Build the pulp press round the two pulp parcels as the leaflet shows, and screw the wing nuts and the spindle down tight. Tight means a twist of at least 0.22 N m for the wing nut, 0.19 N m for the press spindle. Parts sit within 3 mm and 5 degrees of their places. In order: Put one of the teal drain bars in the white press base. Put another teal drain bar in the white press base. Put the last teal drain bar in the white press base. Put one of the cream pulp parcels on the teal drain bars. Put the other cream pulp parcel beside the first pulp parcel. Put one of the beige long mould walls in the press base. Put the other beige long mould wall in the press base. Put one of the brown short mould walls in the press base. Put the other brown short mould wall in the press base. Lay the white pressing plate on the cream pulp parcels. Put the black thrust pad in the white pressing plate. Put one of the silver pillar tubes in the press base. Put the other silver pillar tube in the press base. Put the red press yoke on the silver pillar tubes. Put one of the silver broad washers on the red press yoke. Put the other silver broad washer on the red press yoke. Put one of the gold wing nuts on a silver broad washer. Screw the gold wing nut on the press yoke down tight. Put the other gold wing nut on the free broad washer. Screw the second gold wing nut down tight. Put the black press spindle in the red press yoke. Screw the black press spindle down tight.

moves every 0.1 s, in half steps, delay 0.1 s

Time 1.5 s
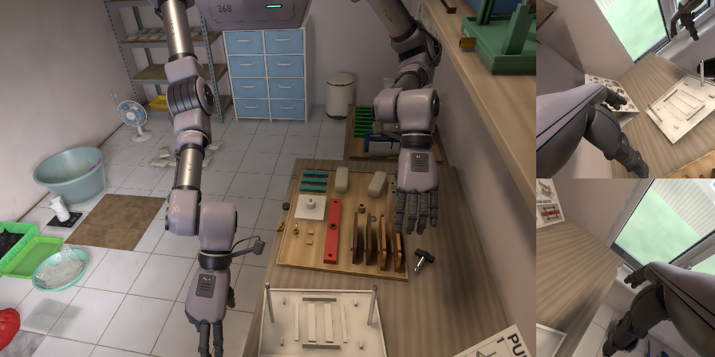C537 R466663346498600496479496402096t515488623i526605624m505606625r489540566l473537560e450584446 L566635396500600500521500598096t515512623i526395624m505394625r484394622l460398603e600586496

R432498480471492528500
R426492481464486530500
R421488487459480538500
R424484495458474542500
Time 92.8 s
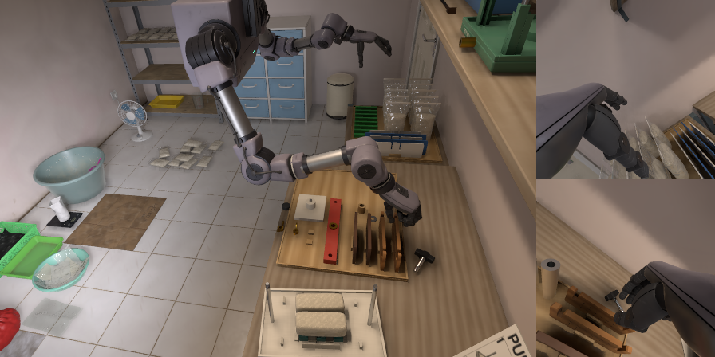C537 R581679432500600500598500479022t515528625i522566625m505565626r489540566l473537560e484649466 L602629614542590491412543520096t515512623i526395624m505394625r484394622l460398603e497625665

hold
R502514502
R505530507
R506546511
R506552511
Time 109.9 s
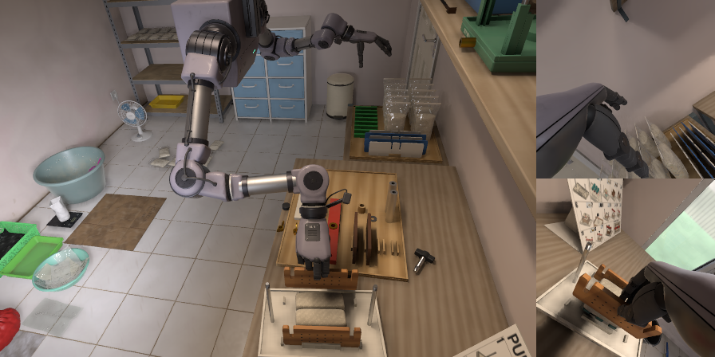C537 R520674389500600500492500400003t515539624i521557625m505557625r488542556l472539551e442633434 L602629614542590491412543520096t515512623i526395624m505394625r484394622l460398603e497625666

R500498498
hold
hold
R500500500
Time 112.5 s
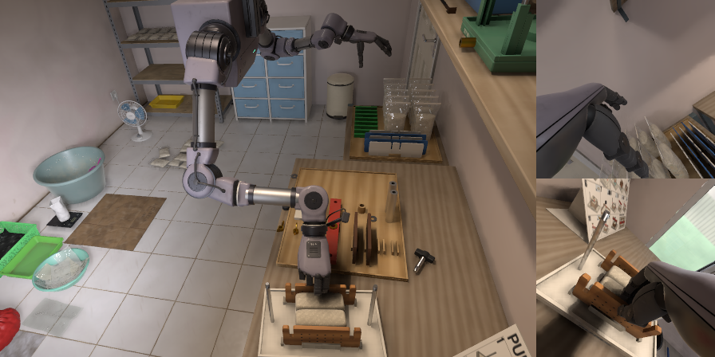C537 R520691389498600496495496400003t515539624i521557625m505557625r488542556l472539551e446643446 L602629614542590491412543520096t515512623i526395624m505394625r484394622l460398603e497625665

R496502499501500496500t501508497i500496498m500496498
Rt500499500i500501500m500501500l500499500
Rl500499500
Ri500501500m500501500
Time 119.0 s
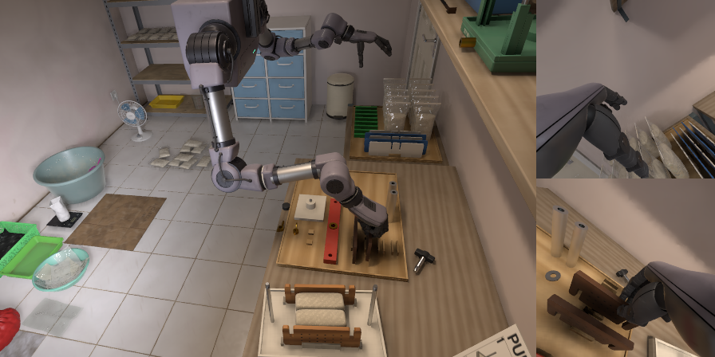C537 R561688432500600500598500479003t515540624i521558625m505557625r488541558l473538553e462652462 L602629614542590491412543520096t515512623i526395624m505394625r484394622l460398603e497625666

R471428430500496502500
R467426419500494500500r500501499l500501499
R465428417502494500500
R462438412502494500500
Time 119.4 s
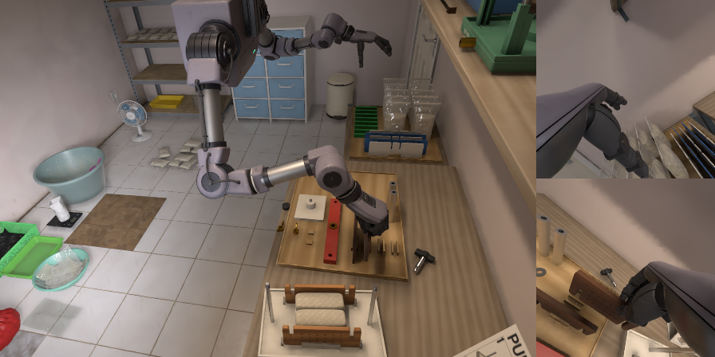C537 R556673418500600499598500481003t515540624i521558624m505557625r488542556l473539551e454641441 L602629614542590491412543520096t515512623i526395624m505394625r484394622l460398603e497625666

R461450408
R458470404500494500500
R456486399500494500500
R457504395500494498500
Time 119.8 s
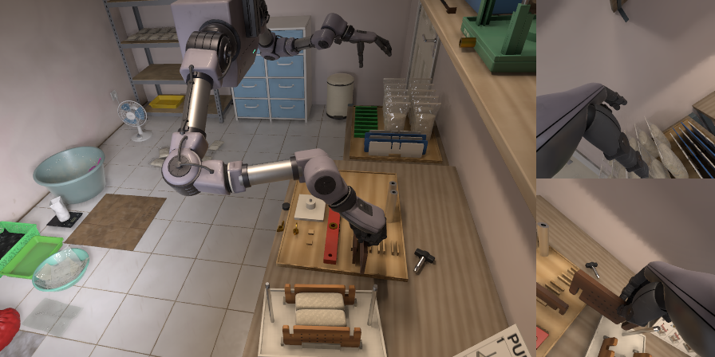C537 R548662399499600500599501485003t515540624i521558624m505557625r488543556l472539551e444614418 L602629614542590491412543520096t515512623i526395624m505394625r484394622l460398603e497625666

R458518400500494498500
R461528408500496500500
R465530419500496500500
R475524443
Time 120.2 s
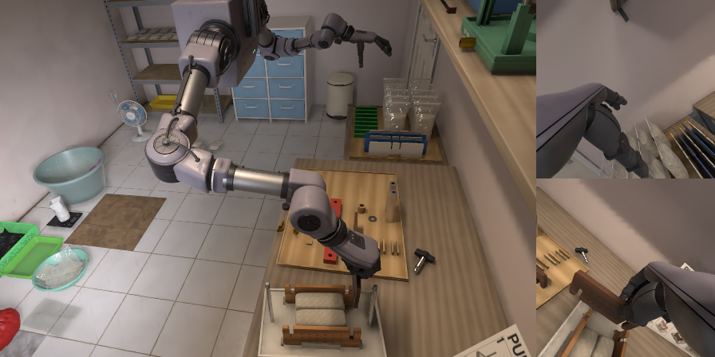C537 R539665377500600500599500489003t515540624i521558624m505557625r488543556l472539551e442600412 L602629614542590491412543520096t515512623i526395624m505394625r484394622l460398603e497625666

R486516465
R493508483
R495504491500498502500
hold
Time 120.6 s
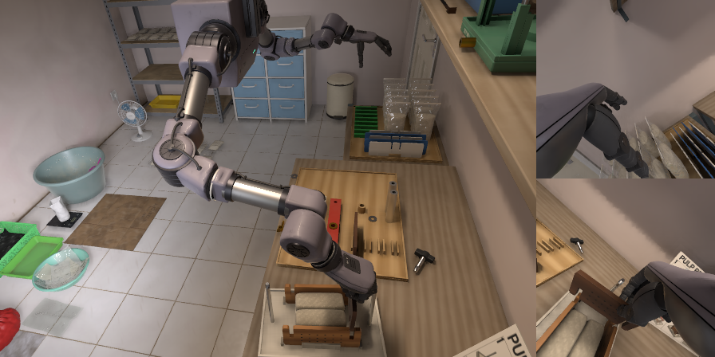C537 R536669368500600500600500491003t515540624i521558624m505557625r488543556l472539551e445604413 L602629614542590491412543520096t515512623i526395624m505394625r484394622l460398603e497625665

R498500498
R500500498
R500500498
hold
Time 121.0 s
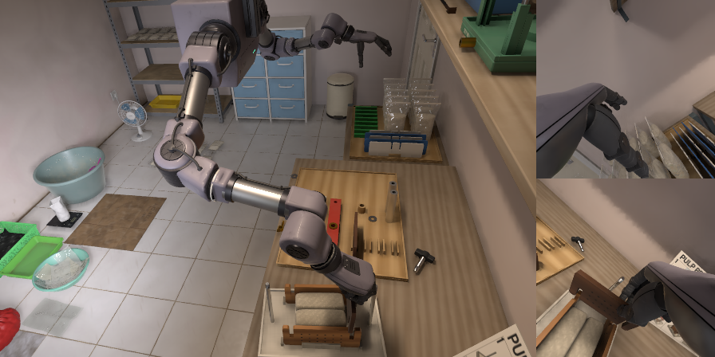C537 R535669368499600500600501492003t515540624i521558624m505557625r488543556l472539551e445605413 L602629614542590491412543520096t515512623i526395624m505394625r484394622l460398603e497625665

hold
hold
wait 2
R498506500503496494500
R498514500506492491500
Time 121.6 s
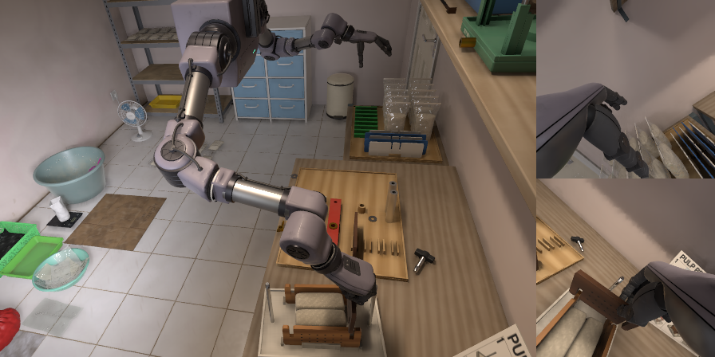C537 R535669368500600500600500492003t515540624i521558624m505557625r488543556l472539551e445605413 L602629614542590491412543520096t515512623i526395624m505394625r484394622l460398603e497625665

R498518498506492491500
R500518500
R500522500
R500524500
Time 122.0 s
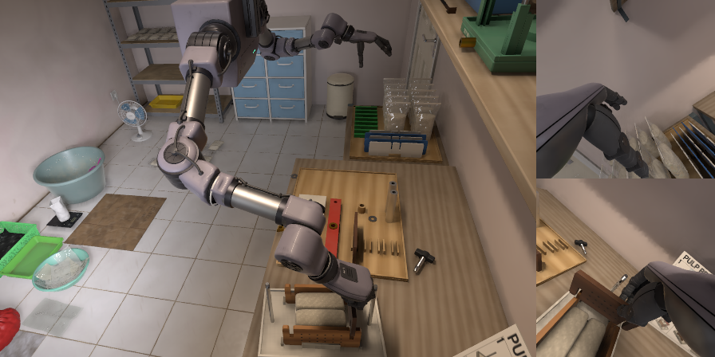C537 R535673368505600503600496496003t515540624i521558624m505557625r488543556l472539551e447607414 L602629614542590491412543520096t515512623i526395624m505394625r484394622l460398603e497625665

R500530500t504529486i499484493l500501500
R500534500
R500530500
R500526500
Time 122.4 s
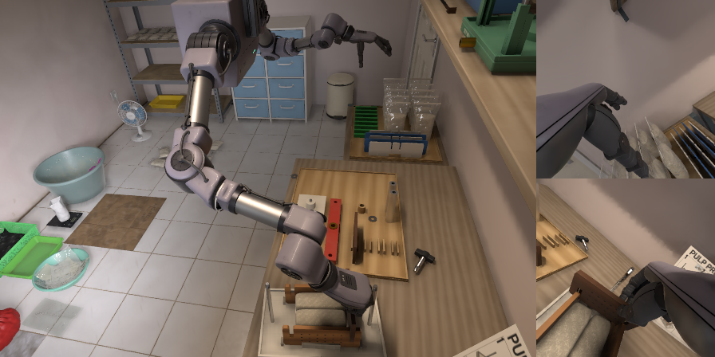C537 R535680367505600504600496496003t515540624i521558624m505557625r488543556l472540551e449612416 L602629614542590491412543520096t515512623i526395624m505394625r484394622l460398603e497625665

R500526498
R500530500
R500532500
R500532500
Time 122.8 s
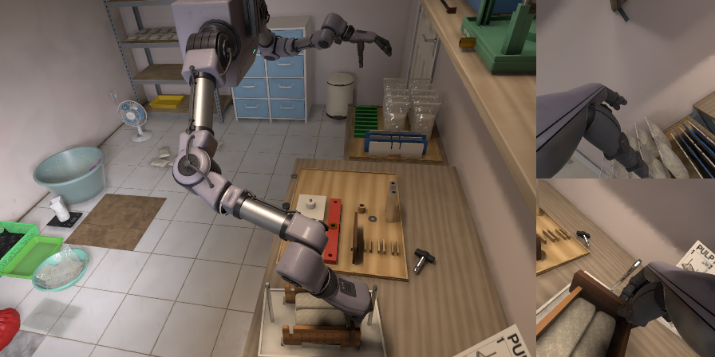C537 R535686367505600503600496496003t515540624i521558624m505557625r488543556l472540551e452617418 L602629614542590491412543520096t515512623i526395624m505394625r484394622l460398603e497625665

R500528500
R500524500
hold
Rt503522490i499487495m500489494
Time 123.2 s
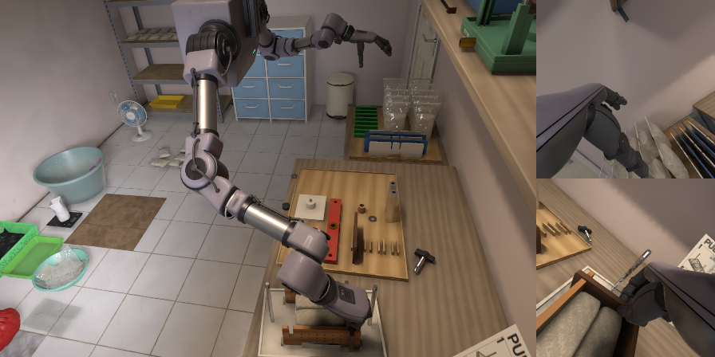C537 R535691367505600504600495496003t515540624i521558624m505557625r488543556l472540551e455620421 L602629614542590491412543520096t515512623i526395624m505394625r484394622l460398603e497625665

Rt501508497i500496498m500496498
Rt500499500i500501500m500501500
R500500500
Rt500499500i500501500m500501500
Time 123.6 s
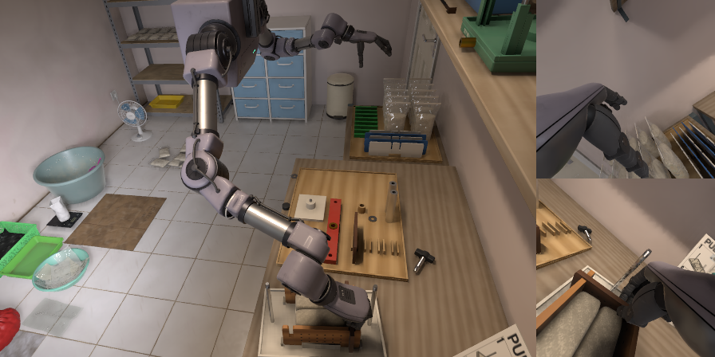C537 R535691367505600503600496496006t515538624i522559625m505558625r488543556l472540551e455620421 L602629614542590491412543520096t515512623i526395624m505394625r484394622l460398603e497625665

Rm500501500
Rt500498500i500503500m500503500
Rt500493500i501506500m500505500r500499503l500499502
Rt500493500m500504500r500499505l501498505
Ri500503500m500502500r500499505l501497506
Rt500497500i500500501r500499506l500498505
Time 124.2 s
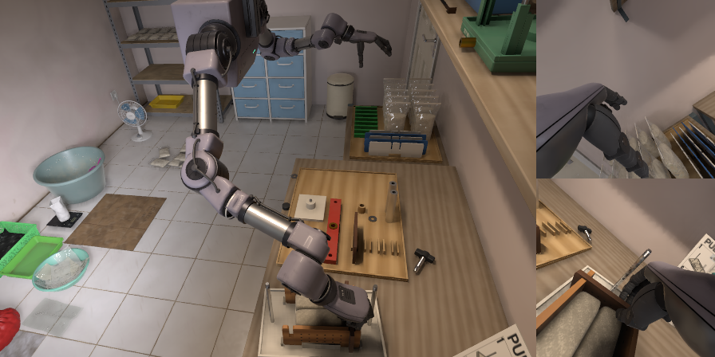C537 R535691367505600503600496496017t515532624i522565625m505563625r488542558l472539553e455620421 L602629614542590491412543520096t515512623i526395624m505394625r484394622l460398603e497625665

Rt500498500i500498500r500499505l500499504
Ri500498500r500499504
Rt500500501
Rr500499501
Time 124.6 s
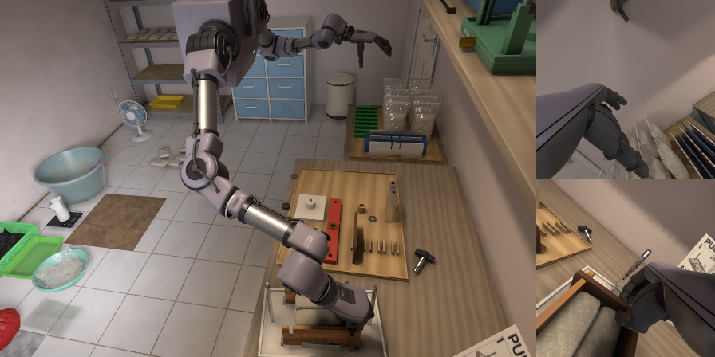C537 R535691367505600503600496496019t515530624i522564625m505564625r489540565l473537559e456620421 L602629614542590491412543520096t515512623i526395624m505394625r484394622l460398603e497625665

R500496500
R498480500t500501500r500500501
R500458500t500498499i500502500m500502500
R500434500
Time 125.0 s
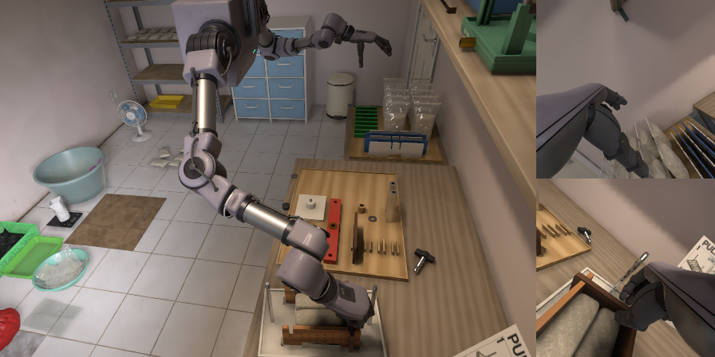C537 R535688368505600503600496496018t515530625i522564625m505564625r489540566l473537559e454619420 L602629614542590491412543520096t515512623i526395624m505394625r484394622l460398603e497625665

R500418502t500498500
R503408517
R510410538500502500500
R520440574500504502500
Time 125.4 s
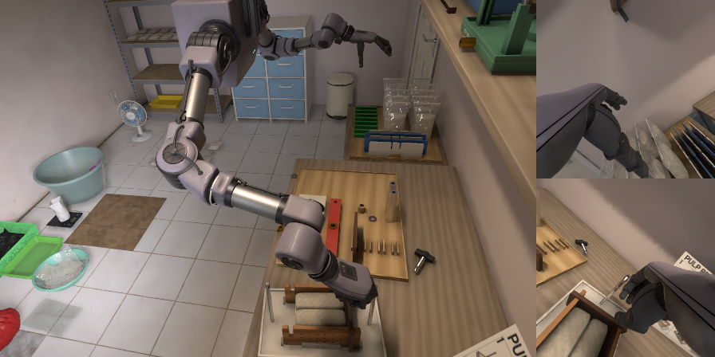C537 R535671370504600503600496496023t515528624i522565625m505566625r489540566l473537559e446607414 L602629614542590491412543520096t515512623i526395624m505394625r484394622l460398603e497625666

R527476604500506502500
R529498618502508500500
R530502623502508500500
R531502617500508500500
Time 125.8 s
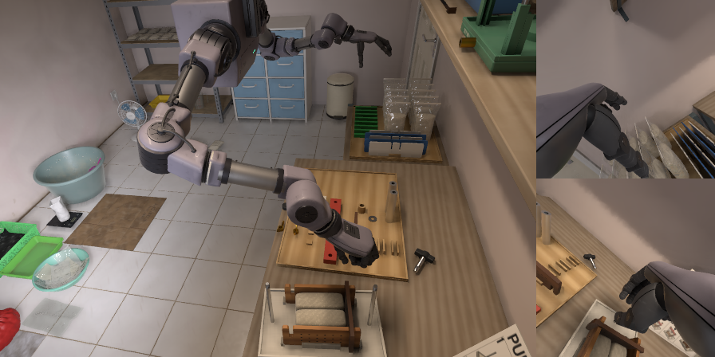C537 R540665391503600502600497491022t515528625i522565625m505566625r489540566l473537559e439592410 L602629614542590491412543520096t515512623i526395624m505394625r484394622l460398603e497625665

R531502617500510500500
R532512613500510502500
R529528604498510502500
R526546596498508502500
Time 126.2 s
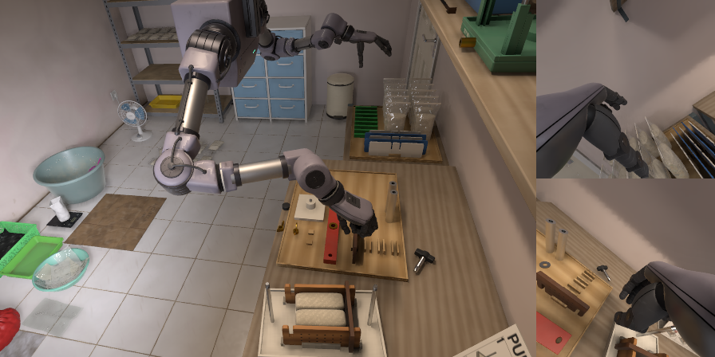C537 R546667415502600501599498484022t515528625i522566625m505566625r489540566l473537559e438619422 L602629614542590491412543520096t515512623i526395624m505394625r484394622l460398603e497625665

R521558581499508504500
R515550557499506504500
R510534536
R503518517
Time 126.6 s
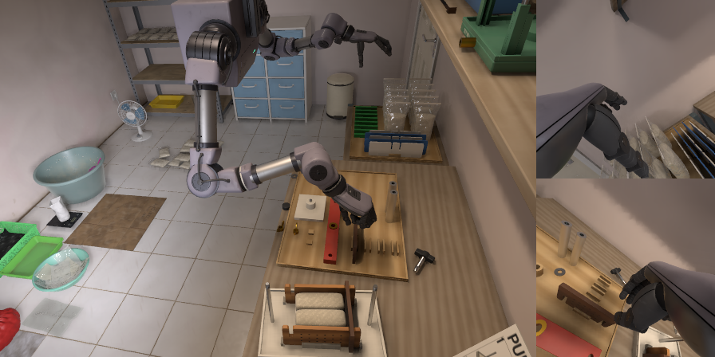C537 R550677431501600500598500479022t515528625i522566625m505566625r489540566l473537559e447646450 L602629614542590491412543520096t515512623i526395624m505394625r484394622l460398603e497625665

R501506504
hold
hold
R500500500
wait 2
R503516505500502500500
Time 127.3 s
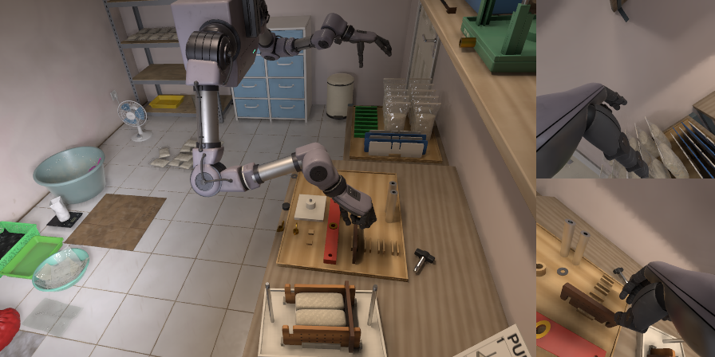C537 R550679432500600500598500479022t515528625i522566625m505566625r489540566l473537559e449648454 L602629614542590491412543520096t515512623i526395624m505394625r484394622l460398603e497625665

R505532507
R506544511
R506550511
R507548509
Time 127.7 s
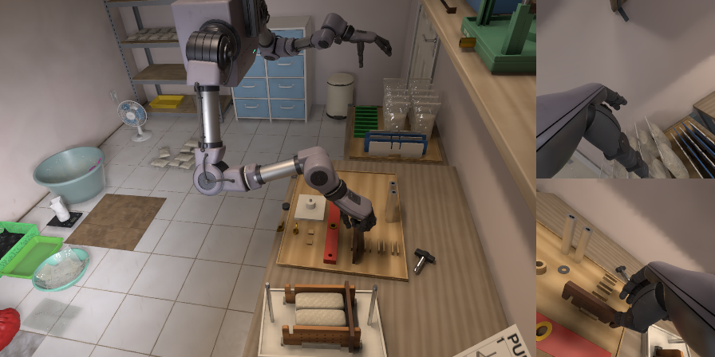C537 R551684433500600500598500478022t515528625i522566625m505566625r489540566l473537559e450650459 L602629614542590491412543520096t515512623i526395624m505394625r484394622l460398603e497625665

R503538507
R500530502
R500526500
R500516500
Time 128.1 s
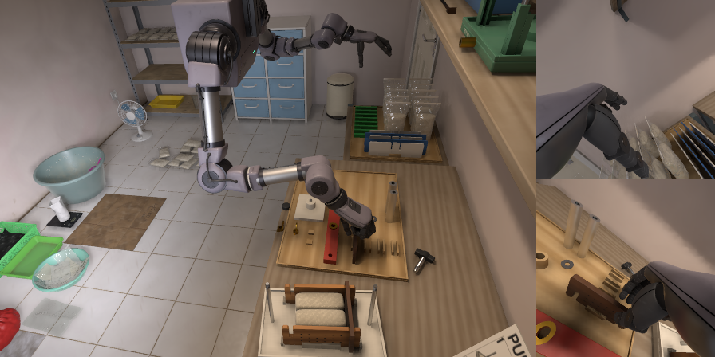C537 R552693435500600500598500478022t515528625i522566625m505566625r489540566l473537559e451652464 L602629614542590491412543520096t515512623i526395624m505394625r484394622l460398603e497625665

hold
hold
Rt500503500m500499500
Rt500506500i500497500m500496500
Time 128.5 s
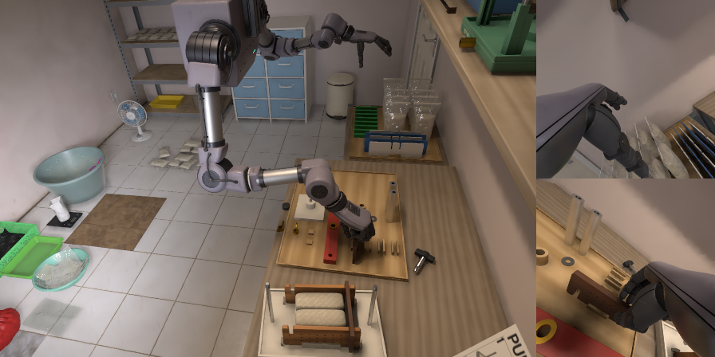C537 R552695435500600500598500478022t515528625i522566625m505566625r489540566l473537559e451653465 L602629614542590491412543520096t515512623i526395624m505394625r484394622l460398603e497625665

hold
Rt500505500i500497500m500495500
Rt500505500i500497500m500495500
Ri500497500m500495500
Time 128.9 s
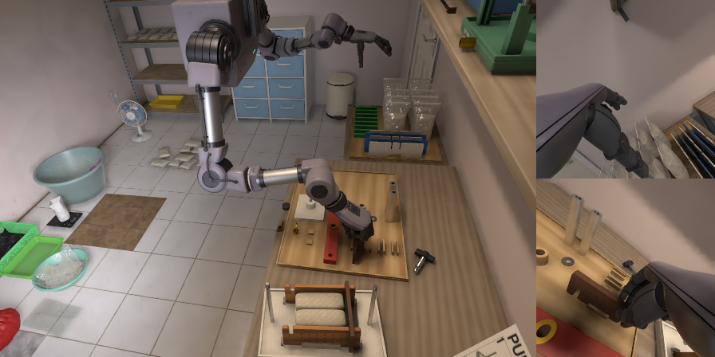C537 R552695435500600500598500478012t515534625i522563625m505561625r489540566l473537559e451653465 L602629614542590491412543520096t515512623i526395624m505394625r484394622l460398603e497625665

Ri500497500m500496500
Rt500500499i500496501m500499500
Rm500501500
Rt500506498i500499499m500497498
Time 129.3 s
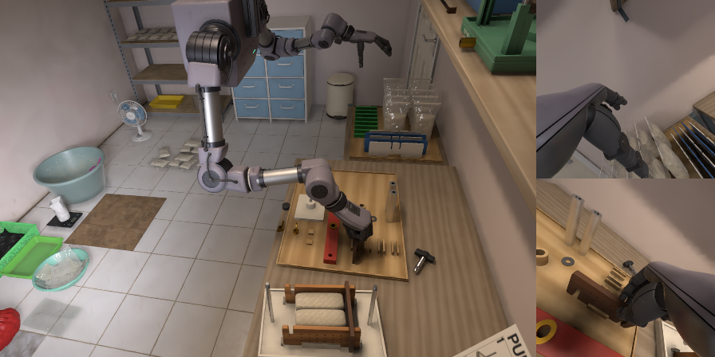C537 R552695435500600500598500478008t515536625i521559626m505558626r489540566l473537559e451653465 L602629614542590491412543520096t515512623i526395624m505394625r484394622l460398603e497625665

Rt502518494i500494497m500491496r500500497l500501498
Rt503527489i499490495m500487494l500500497
Rt504530486i499486494m500485492r500500497
R500496500m500484492r500500497l500500498
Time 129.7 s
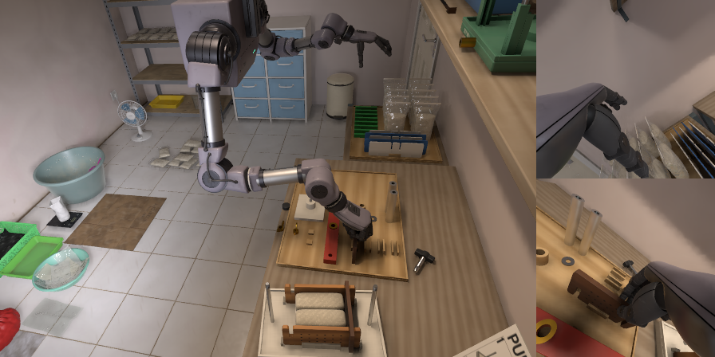C537 R552695435500600500598500478004t515539624i521558625m505558625r489540564l473538557e451653465 L602629614542590491412543520096t515512623i526395624m505394625r484394622l460398603e497625665

R500478500t504529486i499485494m500483492r500500497l500500498
R501458496m500483491l500500498
R503440482t505530485r500500497l500500498
R504430464502498502500
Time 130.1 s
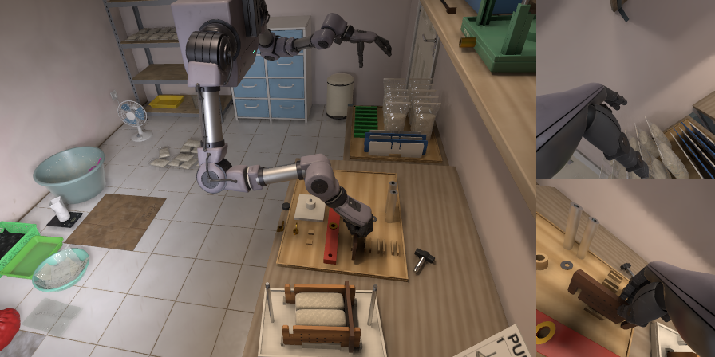C537 R552690434500600500598500478003t515539624i521558625m505557625r489540561l473537555e451652463 L602629614542590491412543520096t515512623i526395624m505394625r484394622l460398603e497625665

R504420440r500501497l500501498
R503418421500496500500
R501418409
R496428406500496500500r500501499l500501499
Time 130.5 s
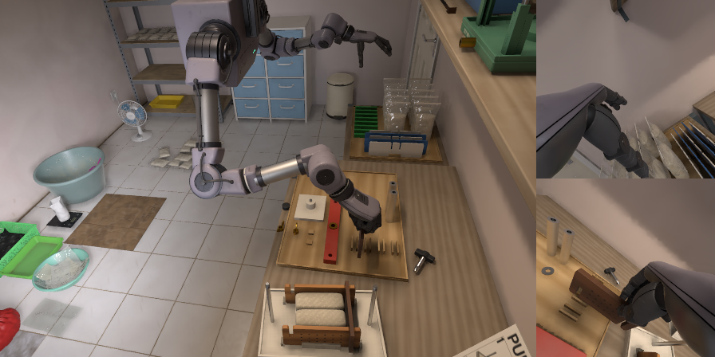C537 R553673421500600500598500480003t515540624i521558625m505557625r488541557l473538552e451643444 L602629614542590491412543520096t515512623i526395624m505394625r484394622l460398603e497625666

R486440400500496500500
R477456399500496500500
R471474410500496500500r500501499l500501499
R472486426500496498500
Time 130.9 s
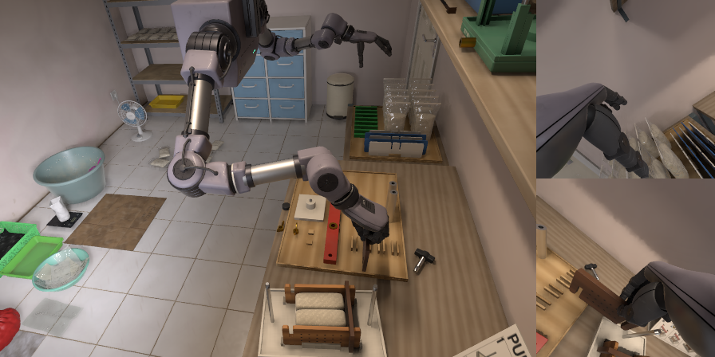C537 R550662400499600499599501483003t515540624i521558625m505557625r488542557l472539552e447621422 L602629614542590491412543520096t515512623i526395624m505394625r484394622l460398603e497625666

R471496434500496498500
R465502431500496500500
R453508421500496500500
R440514411500496500500
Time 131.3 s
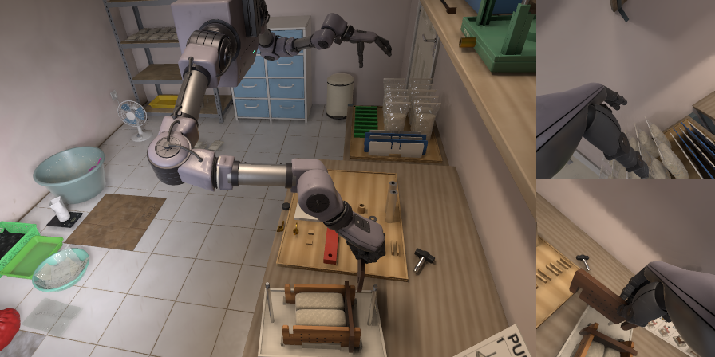C537 R543661385500600500599500486003t515540624i521558625m505557625r488543556l472540551e442602413 L602629614542590491412543520096t515512623i526395624m505394625r484394622l460398603e497625666

R430518411500496500500
R423524414500496500500
R422526422
R430526435500498500500
